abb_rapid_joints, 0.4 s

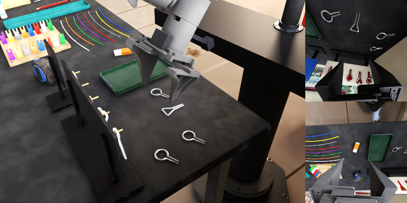R joints 2 5 97 66 92 16, 364 -283 166, 21 -3 -98, 23 97 2, 75. L joints 33 35 76 36 107 39, 514 33 97, 59 -4 -81, -14 98 -16, 75. Camera 792 393 453, -44 -62 -65, -79 62 -5
T_ROB_R: MoveAbsJ [2.1,4.8,96.5,66.4,92.0,15.6], vmax, fine, tool0;
T_ROB_R: g_MoveTo 75.0;
T_ROB_L: MoveAbsJ [32.8,35.3,76.1,35.8,106.6,39.2], vmax, fine, tool0;
T_ROB_L: g_MoveTo 74.7;

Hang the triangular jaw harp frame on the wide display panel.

T_ROB_L: MoveAbsJ [31.0,41.1,66.2,53.9,98.9,70.1], vmax, fine, tool0;
